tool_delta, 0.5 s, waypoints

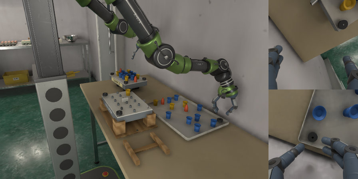R 470 463 825, -3 100 3, -82 -4 57, 37, tips 0 -28 145, 12 26 147, -12 27 146. L 61 341 1527, -1 100 0, -98 -1 18, 126, tips 0 75 145, 12 -74 147, -12 -74 147. Base. Camera 535, 0 38 92, 100 -1 0

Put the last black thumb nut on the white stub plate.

R500498530500500501491t500507498i500493499m500495499 L500499500 B500500500
